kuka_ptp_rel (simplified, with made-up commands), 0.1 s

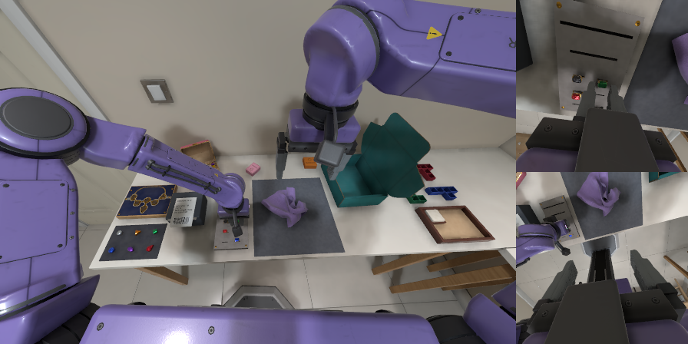R joints 148 36 72 112 102 112 -147, 348 -88 380, 0 0 -100, 0 -100 0, 94. L joints 125 17 40 120 -59 -50 98, 381 85 46, 0 0 -100, 7 -100 0, 24. Torso joints 736. Base. Camera 126 2 645, 63 2 -78, 3 -100 0

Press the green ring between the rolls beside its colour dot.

L: PTP_REL {A1 0.06, A2 -0.04, A3 -0.05, A4 0.03, A5 0.00, A6 0.08, A7 -0.01}
